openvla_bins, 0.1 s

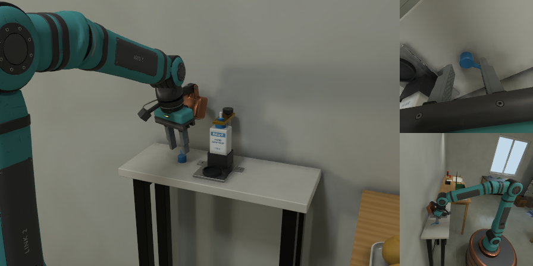R -58 39 1197, 13 88 46, -73 -23 64, 40. Camera 506, -1 -94 -35

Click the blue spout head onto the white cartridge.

128 134 131 128 128 128 93
